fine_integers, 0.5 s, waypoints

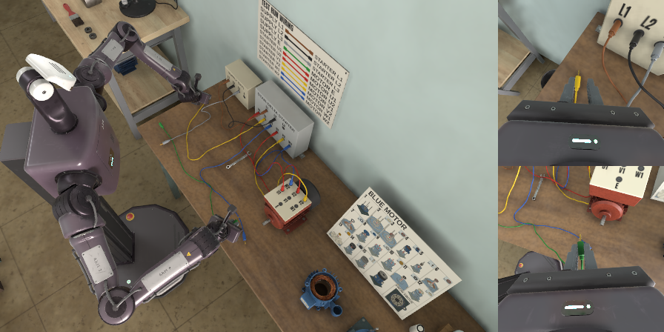R 511 -216 205, 35 44 -83, 78 -62 0, 11. L 454 525 52, 37 55 -75, 82 -57 -1, 23. Base. Camera 503 -709 1520, 6 48 -87, 99 -13 0
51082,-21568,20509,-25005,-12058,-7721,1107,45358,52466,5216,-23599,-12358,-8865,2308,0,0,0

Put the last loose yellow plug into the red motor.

51085,-21552,20510,-24932,-12248,-7677,46,45348,53718,1851,-23587,-12370,-8863,2308,-13,-24,1
